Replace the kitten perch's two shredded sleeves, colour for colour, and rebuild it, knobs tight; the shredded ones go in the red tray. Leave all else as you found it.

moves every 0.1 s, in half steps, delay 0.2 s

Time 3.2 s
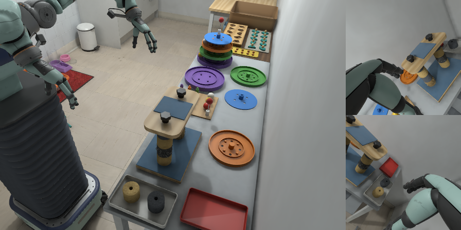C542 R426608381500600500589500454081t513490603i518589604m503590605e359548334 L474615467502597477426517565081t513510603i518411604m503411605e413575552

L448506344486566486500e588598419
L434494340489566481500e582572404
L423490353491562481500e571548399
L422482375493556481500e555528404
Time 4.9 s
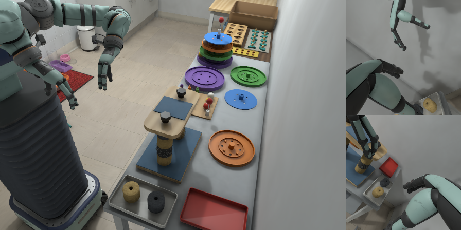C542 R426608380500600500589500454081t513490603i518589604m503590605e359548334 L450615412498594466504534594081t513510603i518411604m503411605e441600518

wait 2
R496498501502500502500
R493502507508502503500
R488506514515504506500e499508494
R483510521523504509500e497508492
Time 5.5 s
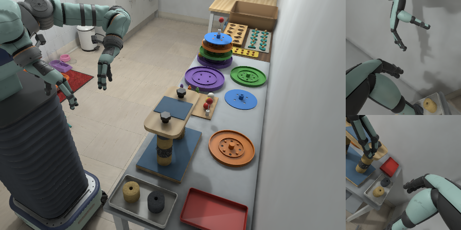C542 R425608381499600503588502453081t513490603i518589604m503590605e359549333 L450615412499594466504534594081t513510603i518411604m503411605e441600518

R478512529532506512500e496514488
R473512540540510515500e498518488
R470512547549514519500e496522484
R467504555556518523500e493524481
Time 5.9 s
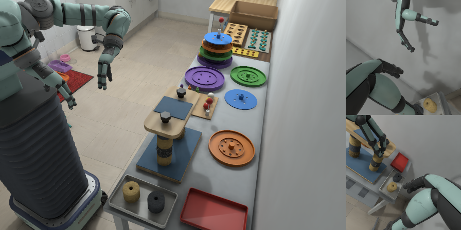C542 R422611387492597521586518452081t513490603i518589604m503590605e358550332 L450615412499594466504534594081t513510603i518411604m503411605e441600518

R466492561564522526500e491530477
R469478565573526530500e491534477
R473464564577530534500e489536475
R478446560582538537500e484538474
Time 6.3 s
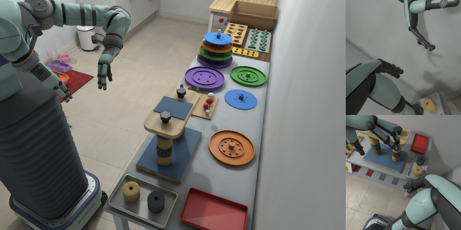C542 R415611401482576563572554456081t513490603i518589604m503590605e357555328 L450615412498594466504534594081t513510603i518411604m503411605e442600518

R489430552589544542500e480540472
R503416536591548548500e480542474
R518406516594552554500e478544475
R533402491597556557500e472544474
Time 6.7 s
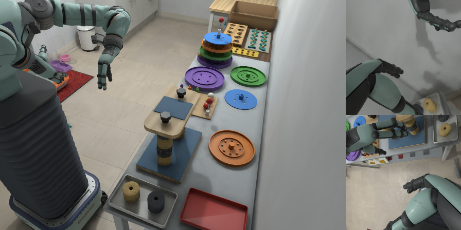C542 R412597415493519598540591485081t513490603i518589604m503590605e354562323 L450615412499594466504534594081t513510603i518411604m503411605e441600518

R546406465596558564500e473544478
R556418440596558570500e472546476
R563438417595558574500e469544478
R563462399593556576500e467542480
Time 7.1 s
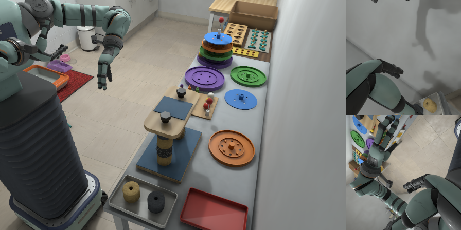C542 R422575410540459582501590544081t513490603i518589604m503590605e348570318 L450615412499594466504534594081t513510603i518411604m503411605e442600518

R557488387592556578500e465540483
R546516383590552581500
R533540384588550583500
R518562393584546581500e464532489
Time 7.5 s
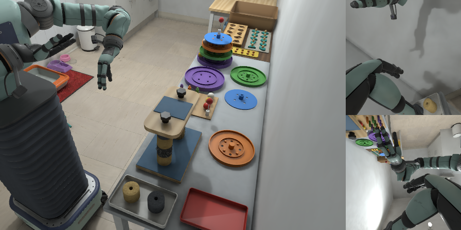C542 R439570383593468516494528596081t513490603i518589604m503590605e339580313 L450615412499594466504534594081t513510603i518411604m503411605e441599518

R503574407580542580500e466528490
R487580423573536577500e464526491
R472580441569532573500e469522494
R462578459564528570500e471516496
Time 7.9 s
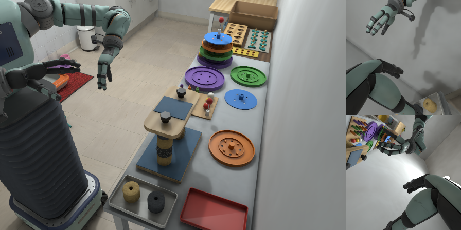C542 R441588361594530483525474593081t513490603i518589604m503590605e331586310 L450615412499594466504534594081t513510603i518411604m503411605e442600518

R454570474557524565500e471512496
R450558487550520558500e475510497
R451550497546516552500e477510497
R454538500541512547500e482508498
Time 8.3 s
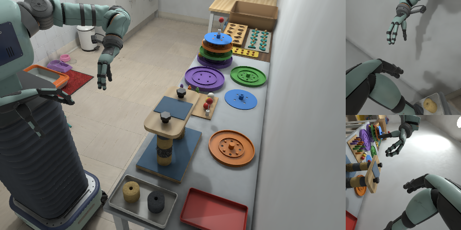C542 R432604354568573490555458572081t513490603i518589604m503590605e325588310 L450615412499594466504534594081t513510603i518411604m503411605e441600518

R456530504534510540500e486506500
R463522507529508532500e488506500
R471512506522504525500e492504499
R476508505515502518500e496504501
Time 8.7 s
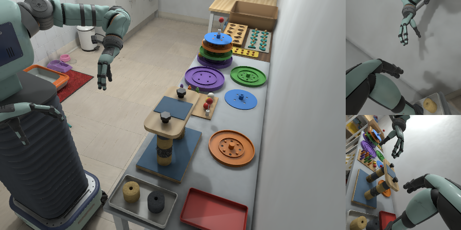C542 R420614355538592511576462553081t513490603i518589604m503590605e320590309 L450615412499594466504534594081t513510603i518411604m503411605e442600518

R486502504508502511500
R494498503
hold
R498498502
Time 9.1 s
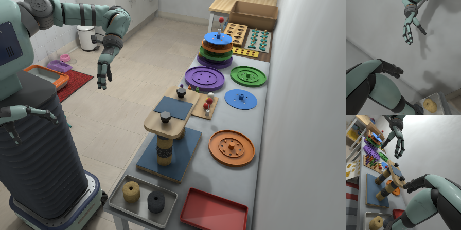C542 R417615356529594518580466549081t513490603i518589604m503590605e319590309 L450615412499594466504534594081t513510603i518411604m503411605e441600518

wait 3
R496496503
R496494503
R496494503
hold
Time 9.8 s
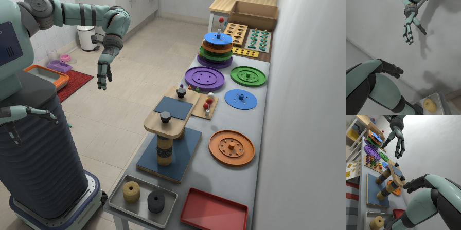C542 R417615356529594518580466549081t513490603i518589604m503590605e319590309 L450615412499594466504534594081t513510603i518411604m503411605e441600518

hold
hold
B504503502
B512510506
R505498503 B522518510
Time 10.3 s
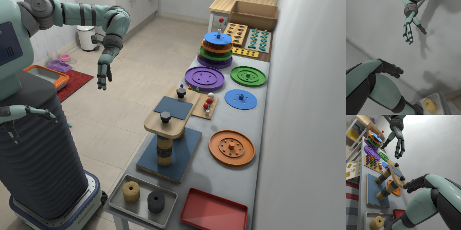C542 R417615356529594518580466549081t513490603i518589604m503590605e319590309 L450615412499594466504534594081t513510603i518411604m503411605e441600518

B532526514
R515500506500500502500 B539532517
R513500504 B544536519
B547539521
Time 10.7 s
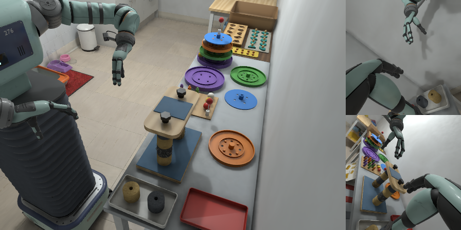C542 R437615363528594519578466553081t513490603i518589604m503590605e342590313 L467615420500594466500534594081t513510603i518411604m503411605e455600526

B548539522
B546538521
B542535519
B535529516
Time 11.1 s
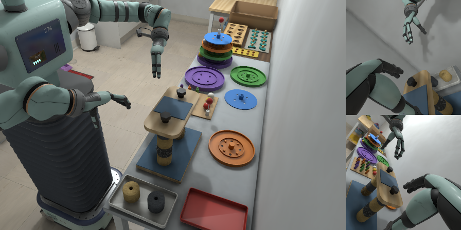C542 R469615376527594521574466557081t513490603i518589604m503590605e376590319 L496615435502594466494534594081t513510603i518411604m503411605e476600540

B527522513
B519515508
B509507504
hold
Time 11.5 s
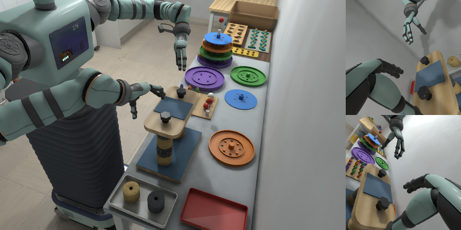C542 R487615385526594522572467560081t513490603i518589604m503590605e394589324 L512615445503594466490534593081t513510603i518411604m503411605e486599548

hold
hold
hold
hold
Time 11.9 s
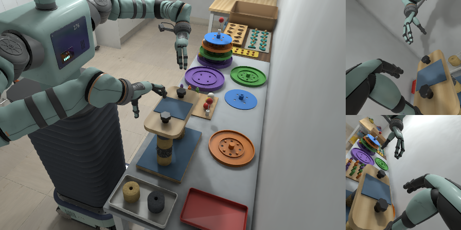C542 R486615385526594522572466561081t513490603i518589604m503590605e397589324 L511614445504594466490534594081t513510603i518411604m503411605e488600549

hold
hold
R494496501
hold
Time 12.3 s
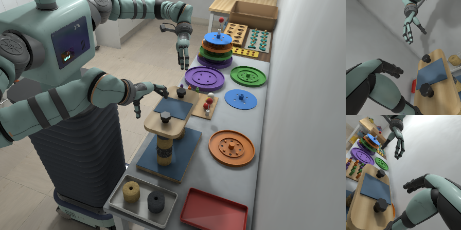C542 R488615385526594522572466561081t513490603i518589604m503590605e398590325 L513615446503594466490534594081t513510603i518411604m503411605e488600549

Rt500501501i500499501m500498500 Lt500499500i500501500m500502500
R505502505499514504500t500507501i500493501m500493500 L499504492506514497500t500493501i500507501m500507500
R512508513498534512500t500511501i500488501m500488500 L502510482512532496500t500489501i500512501m500512500
R515510518498546516500t500514501i500490500m500488500 L502512473515546494500t500485501i500514501m500512500
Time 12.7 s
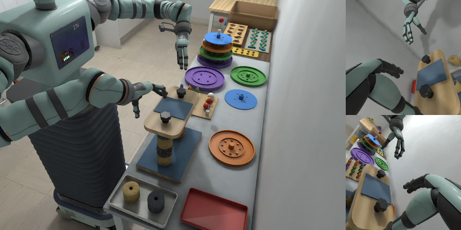C542 R488615385526594522573466559081t513491604i518588605m503589605e398590325 L512615445504594467491533594081t513510604i518412605m503411605e488600549

R517510520498554516500t500511500i500494499m500488500 L500514468519552491500i500510500m500511500
R517512520498556516500t500505500i500495499m500495500 L497516466521554491500t500490500i500505500m500503500
R517510520498558514500t500503500m500496500 L497514466519554491500t500499500i500499500m500501500
R517510522498558516500t500504500i500499500m500499500 L498514468519554491500t500495500i500503500m500502500
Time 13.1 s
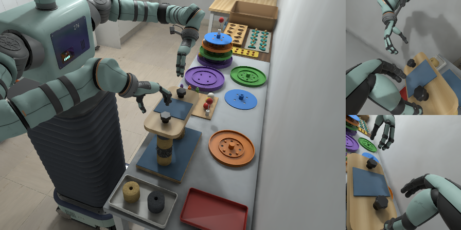C542 R492619389519598510595479525056t513505605i518575606m503573605e408586327 L512620439498598481532518593054t513494605i518427605m504426605e495600532

R517510522498558516500t500513499i500496500m500496499 L498516468521554491500t501480497i500513499m500508499
R517512522498558516500t500502500i500498500m500499500 L496514472517546494500t500500499i500502500m500503500
R519512520498556516500t500497500i500499500 L497510478513536494500t500505500
R515510518498548514500t500494500 L497504490507520495500
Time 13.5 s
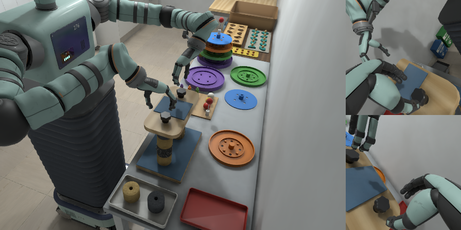C542 R496622393509600503598492482045t513513604i518571605m503571605e425583335 L512624432498600496566504575037t513482604i518435605m504430605e499596512

R510506515498538512500 L496498499504506497500
R505502509499524506500
hold
hold
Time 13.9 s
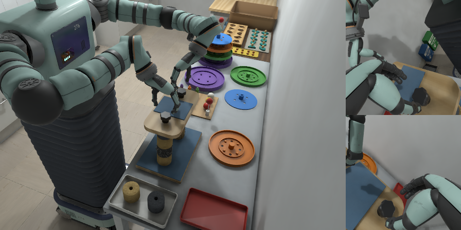C542 R498624395501600500590499457051t513507604i518571605m503572605e435579342 L512624430500600500573500568051t513492605i518429606m504429605e499594507

hold
hold
hold
L501498504
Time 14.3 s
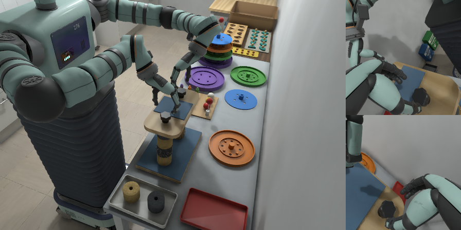C542 R499624395501600500589499455052t513507604i518571605m503572605e436579343 L512624430500600500573500569051t513492605i518429606m504429605e499594507

hold
hold
hold
R498510500500520502500 L498510500500518500500
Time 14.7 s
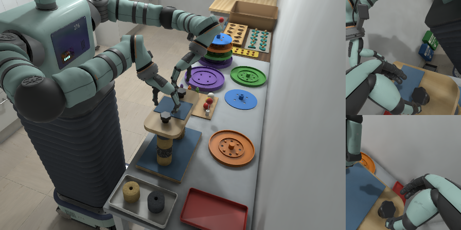C542 R499624396501600500589499455052t513507604i518571605m503572605e436579343 L513625431500600500573500569051t513492605i518429606m504429605e499594507

R498522500500540502500t500504500i500498500m500497500 L498524500500538500500t500497500i500502500m500503500
R498528502500552500500t500506500i500497500m500498500 L500530500500548500500t500495500m500502500
R498530502500556500500t501519498i500489499m500494499 L500530502500552498500t501482498i500510499m500506499
R498524500498550500500t500504500i500496500m500496500 L498524502500544498500t500497500i500504500m500504500
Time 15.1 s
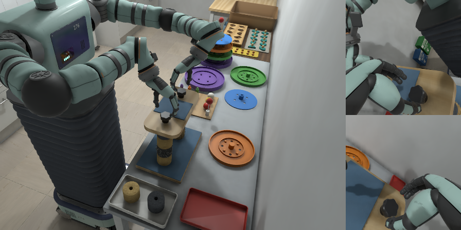C542 R498628395500600500579500438049t513509604i518571605m503570605e439578346 L513628430499600500584500554049t513491605i518430606m504430605e499595503

R498516500498538500500t500503500i500495500m500491500 L496516501500532498500t500496500i500505500m500509500
R498508500500522500500t500496500i500496500m500496500 L494508501500518500500t499503500i500505500m500504500
Rt500498500i500495500m500495500 L496500501500506500500m500505500
Rt500503500i500497500m500499500 Lt500497500i500503500m500501500
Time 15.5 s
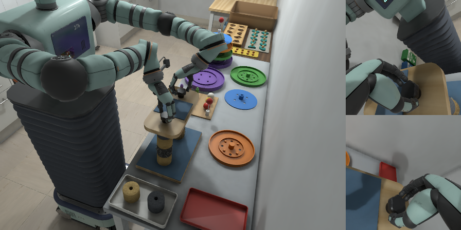C542 R499633396500600500554500416035t513516604i518564605m503563605e445573354 L513634431500600500596500527035t513485604i518436605m504437605e497596494

Rt501518497i500489498m500495499 Lt501479495i500512497m500506498
Rt503531490i499481494m500491497 Lt502473492i499517495m500508497
Rt503531489i499479493m500490497 Lt502477494i499515496m500507498
Ri499479493 Lt502474492i499517495m500508498
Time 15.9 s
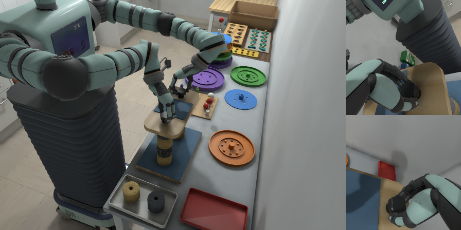C542 R499634395500600500553500415030t513519604i518561605m503560605e446573355 L513634431500600500597500526030t513482604i518440605m503440604e497596494

Rt503531488i499477492m501488496 Lt503470489i499520493m501509497
Rt503530489i499478493m501489497
Rt502528490i499479494m501490497 Li499521493m501511497
Rt502525492i499481495m501491498 L494496501t502471490i499520494m500510497
Rt501521494i499485496m501493498 Lt502473491i499519494
Rt501518495i499487497m500494498 Lt502474492i499518495m500509498
Rt501515496i499489497m500495498 Lt502475493i499516496m501508498
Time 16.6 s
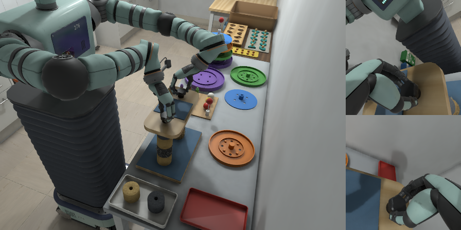C542 R499634395499600500553500415029t513519604i518561605m503560605e446573355 L513634431500600500597500526029t513482604i518440605m503441605e497596494

Rt501514497i499489498 Lt501477493i499514496m501507498
Rt501515497 Lt501481495i499512497m501505498
R496498503500472500500t501521494i499484496m501493498 L496496501500474500500t500489498i499506499m501502499
R496500503500426500500t502523493e459566439 L496496501502426500500
R496498503502394500500t502524493i500482495m501492498 L496496501500394500500t501488497i499508498m500503499
R496498501502384500500t503527491i500480494m501490497 L496496501498384500500t502483496i499510497m500505499
R496500501500380498500t503530489i499477493m501488497 L498496502498382500500t503476493i499514496m500507498
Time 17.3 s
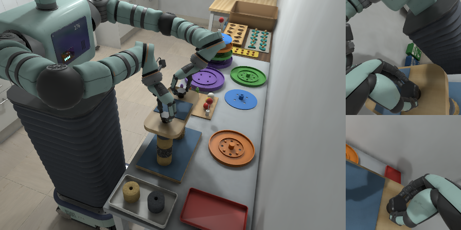C542 R499634396499600500573501432029t512519604i517561605m503560605e442579349 L513634431500600501587499550031t512484604i518440605m504441605e498598501

R496500503500380498500t503531488i498477492m501488496 L498496502498384500500t505467488i499520493m500510497
R496498503500380500500t503529489i498478493m501489496 L496496503498384500500t506462485i499524492m500512496
R496498501502382500500t503527491i499480494 L496496503500384500500t506463485m501512496
R496500501502382500500t503525492i500482495m501490497 L496496503500382502500t505466486i499523492
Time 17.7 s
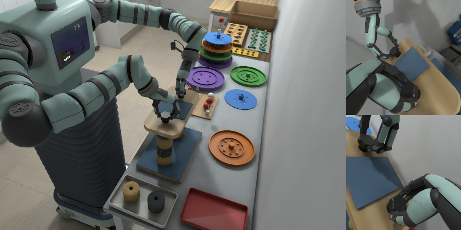C542 R499634395499600499599501513029t512519604i518561605m503560605e427591336 L513634430501600501516499599029t511483604i518441605m503441605e498600521

R496498501502382500500t503522493i500484495m501491497 L496498501500382500500t505471490i500520494m501510497
R496498503502382500500t503519494i500486496m501493498 L496498501500382500500t504478494i500516496m501508498
R496498503502380500500t502516496i499488497 L496498501500382500500t504485496i500511497m501506498
R496498503500382500500t501509498i499494499m500497499 L496498501502382500500t502492499i499506499m500503499
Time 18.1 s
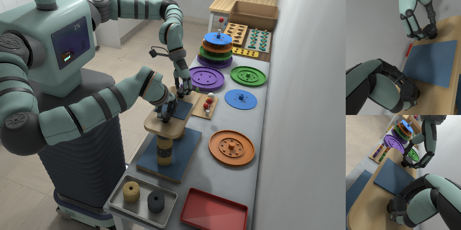C542 R499634395500600499542501591029t512519604i518561605m503560605e430598339 L513634431499600500426499567029t511481604i518440606m503440605e499589519

R494498503500382500500t500501500i500501500m499500500 L494498501504382499500t500499500i499500500m500501500
R496498503500408500500t500501500m500501500 L496496501504408497500t500501500i499500500m499500500
R496498503500454500500t501500500i500502500m500502500 L496496503504456497500t500502500i499499500m500499500
R494496503498514500500t500499500i500503500m501503500 L496496503502516500500t501502500i499499500m500499500
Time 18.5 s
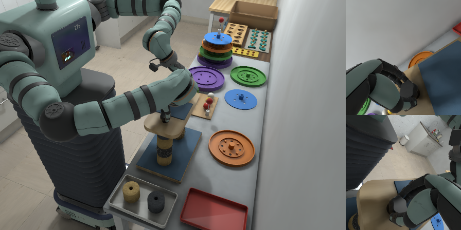C542 R499634395500600500458500591032t511516604i518562605m502561605e444596352 L513634430499600499401499487031t511482604i518438606m503439606e498576499

R496496503498574500500t500499500i500503500m500503500 L496498503502572502500t500503500i499498500m500498500
R497498505500608500500t500493500i500506500m500507500 L496498503502606500500t501508500i500493500m501493500
R498496502500616500500i500504500m500505500 L496496503500616498500t501506500i500493499m501492499
R500496500500618498500t501496500i500502500m501503500 L498496502500618500500t501504500i501495499m501495499
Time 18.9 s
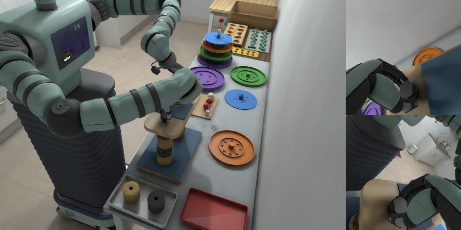C542 R499634395500600499483501598037t512515604i518565605m503564605e437598344 L512634430499600500401499512037t511485604i517435606m502436606e499584510

R500496500500618498500m501500500 L503498504500618500500t501500500i500501500m501500500
R498496500502618498500t501501500 L503498504498618500500m500502500e490546544
R498498502502618498500 L502498502498618500500m500502500
R498496502502618500500 L502498502498618500500
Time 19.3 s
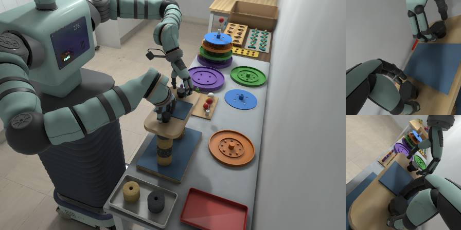C542 R498634395499600498566502575045t512510604i518568605m503568605e425593335 L512633431500600502447499585046t512489604i518430605m504430605e498595525

R498496502502618500500 L500498500498618500500m500501500
R500496502500618498500 L500498500498618500500
R500496500500618498500 L498498500500618500500
R500496500500618498500t500505500i500495500m500495500 L496496501500618500500t500495500i500505500m500505500
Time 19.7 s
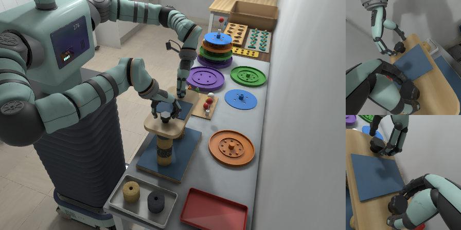C542 R498634396498600500600502496044t513511604i518568605m504568605e431586339 L513634431500600501533499595044t513489604i517432606m503432605e498600517

R498496502498618500500 L496496501500618500500i500510500
R498494500496592501500t500505500i500495500m500495500 L496496501500592498500i500505500m500505500
R498492500496544501500t500504500i500495500m500495500 L496496501500544498500t500501500i500506499m500505500
R496494503498512500500t500504500i500495500m500495500 L496496501502512498500i500502499m500505500
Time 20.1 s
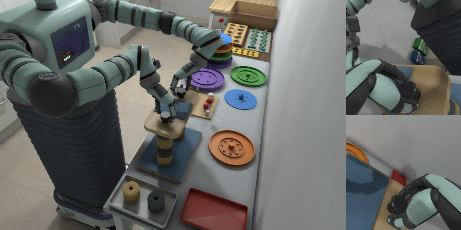C542 R499634396500600502569501427038t513514604i518564605m504564605e442577350 L513634431499600500590501544038t513486604i517436606m504436605e498597500

Rt500501500i500499500m500501500 Lt500491499i500508499m500502500
R496498503500474502500t501517496i499489497m500495498 L498496502502472498500t502472493i500518495m500506498
R496498503500426502500t503533488i499478493m500489496 L498496502502424498500t504458482i499528488m500511495
R496496503500394500500t505543478i499470487m500484494 L496496503500394500500t506457479i499531486m500512495
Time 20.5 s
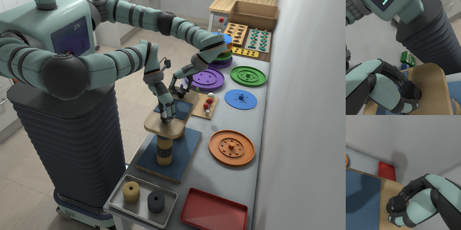C542 R499634395500600500553500415033t513516605i518562606m504561605e446573355 L513634430499600499597501525033t513486604i517440605m504441605e497595494

R496496503500384500500t505541479i499470488 L496496503500384500500t508458480i497531486m500513495
R496496501502382500500t506542478i499468487m501483494 L496496503500382500500t510462484i496527489m501511496
R496496501502380500500t506540480i499470488m501484494 L496496503498382500500t510468488i497523492m501509498
R496496503500382498500t505534485i498474491m501486496 L496496503498384498500t510475492i499519494m501506498
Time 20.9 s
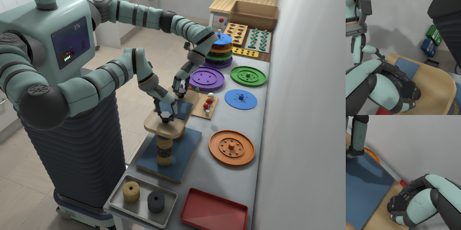C542 R499634395498600500598501480028t512520604i518561605m503560605e430588338 L513634430500600502548498588027t508482604i519442605m503442604e498600517

R496496503500382500500t503528490i499478494m501489497e483532490 L496498503498384500500t508482496i501514497m500503500
R496496503502382500500t502521494i501483496m501492498 L494498503498382500500t506487497i501512497m500502499
R496496503502382500500t500516496i502486497m501494498 L492498503500382500500t506491498i499510498m500501500
R496498503500382500500t500512497i501490498m501495499 L492498501500382500500t505493499i499509498m501501500
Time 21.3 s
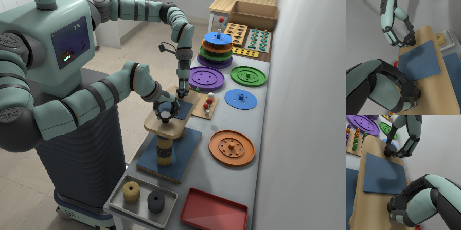C542 R499634395499600499577501563029t513520604i516562605m502560605e425594335 L513633431500600501462499593029t511483604i518440606m503442605e498592525

R494498503500382500500t500509498i500492498m501497499 L492498501500382500500i499510498
R494496503500380500500t500505499i500496499m500498499 L492498501502380500500t502496500i500505499m500501500
R494496503500380500500t501501500i500501500m499500500 L494498499502380500500t499500500i500501500m500501500
R496496503500408498500t501500500m500501500 L494496499502408498500t499501500i500499500m499500500
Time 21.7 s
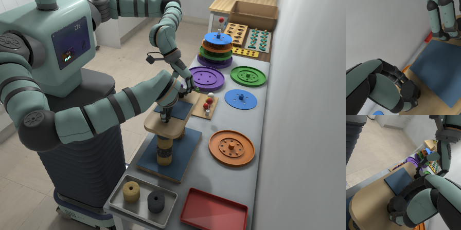C542 R499634395500600500511500599030t512518604i518561605m503560605e434598342 L513633431499600500408499539030t512483604i518439606m503440605e499585515

R496496503500456498500i500502500m500502500 L494496501503456495500t500502500i500499500m500499500
R496498503498516500500t500499500i500503500m500503500 L494498503502514498500t500502500i500499500m500499499
R496496503496572501500t500498500i500503500m500503500 L496498503500572502500t500503500i500498500m500499499
R496496503496606501500t500492499i500507500m500507500 L496496503500606502500t501506500i500494499m500494499
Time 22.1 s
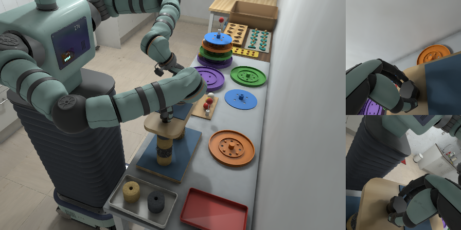C542 R499634395500600501451499587034t513515605i518563605m503561605e444596352 L513633430500600500402500479034t512484604i518437606m502438606e498575500

R496496501498618500500i500505500m501505500 L498496502500616498500t501504500m501493500
R498498498500620498500t500497500i500502500 L498498502500618498500i500497499
R498498498502618498500 L500498502498620500500m501499500
R498498500502618498500t500502500 L502498502498618500500i500501500
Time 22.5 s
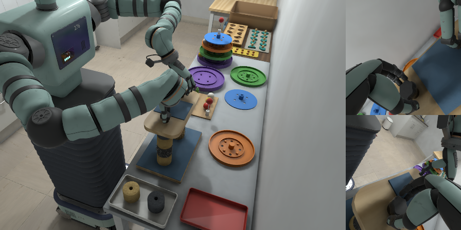C542 R498633396499600499515502599045t513510604i518568605m503567605e433598341 L512633430499600501410499544043t512489604i518432605m503433605e499586515

R498496502502618498500 L502498502498616500500m500502500e494540515
R499496504502616498500t500501500 L502498502498618500500
R501496504502616500500 L500496500498618500500
R500496502500618500500 L498498500498618500500
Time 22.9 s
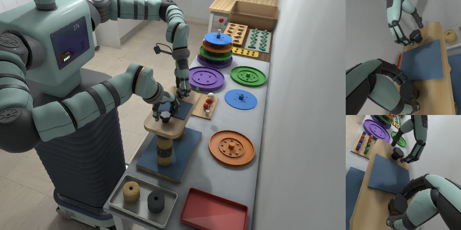C542 R498634395499600499592501540045t513511604i518568605m503568605e425589335 L513633431500600501488499599045t512489604i518432605m503432605e498597524

R500496500500620498500 L498496500500618500500
R498496500498620498500t500505500i500495500m500495500 L496496501500618500500t500495500i500505500m500505500
R498496500498618500500 L496496501500618500500
R498494500498590500500i500495500 L496496501500592498500t500495500i500505500
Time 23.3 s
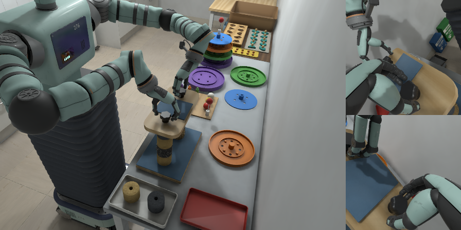C542 R499634396500600501588501453044t513511604i518568605m503568605e439580346 L513633431500600500570500571044t512489604i518432605m503433605e498598506

R496492501496544501500t500504500i500495500m500495500 L496496501499544496500t500496500i500505500m500504500
Rt500504500i500495500 Lt500501500i500505500m500504500
R496496503t500504500i499500500m500496500 Lt500499500i499500500m500499500
R496496503500500500500t499500500i500498500m500499500 L496496501502500500500t501482496i499510498m500504499
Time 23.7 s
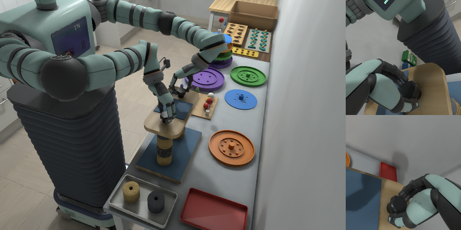C542 R499633395500600500553500415033t513516604i518563606m503561605e445572355 L513633431500600499597501526034t513485605i518439605m503438605e497595495

Rt501517496i499487497m500494498 Lt503467489i499518494m500508497
Rt503533488i499475492m500488496 Lt502473492i500516496m500507498
R496498503500474500500t505543478i499468486m501484493 L494496501502474500500t503468488i499520493m500508497
R496498503502426502500t505541479i499469487m501485494 L494496501502426500500t503465486i499523492m501510497
